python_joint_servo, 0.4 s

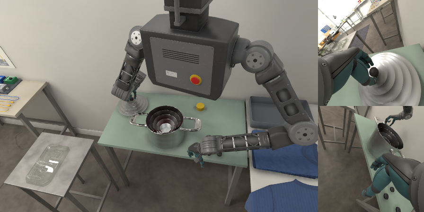R joints -17 48 -105 115 -53 -57 58, -142 -95 151, -7 -15 -99, 46 87 -17, 79, tips 15 0 124, 21 93 125, 4 94 126, -12 94 122. L joints -25 22 16 87 -4 -87 124, 182 567 84, 1 0 -100, 69 -73 1, 40, tips 15 -19 124, 23 -75 126, 6 -74 125, -10 -40 66. Torso joints 622. Base. Camera -692 -292 1171, 58 40 -71, 47 -87 -11
right.servo_j([-0.292, 0.831, -1.827, 2.003, -0.920, -0.996, 1.013])
right.gripper.move(0.079)
right.move_thumb(0.015, 0.000, 0.124)
right.move_index(0.021, 0.093, 0.125)
right.move_middle(0.004, 0.094, 0.126)
right.move_ring(-0.012, 0.094, 0.122)
left.servo_j([-0.437, 0.380, 0.273, 1.517, -0.074, -1.525, 2.156])
left.gripper.move(0.040)
left.move_thumb(0.015, -0.019, 0.124)
left.move_index(0.023, -0.075, 0.126)
left.move_middle(0.006, -0.074, 0.125)
left.move_ring(-0.010, -0.040, 0.066)
torso.move(0.622)
base.move(0.000, 0.000, 0.000)

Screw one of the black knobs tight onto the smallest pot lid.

right.servo_j([-0.293, 0.832, -1.828, 2.004, -0.921, -0.996, 1.013])
left.servo_j([-0.146, 0.290, 0.522, 1.246, -0.030, -1.817, 2.530])
left.gripper.move(0.041)
left.move_thumb(0.015, -0.019, 0.125)
left.move_index(0.023, -0.074, 0.126)
left.move_middle(0.006, -0.074, 0.126)
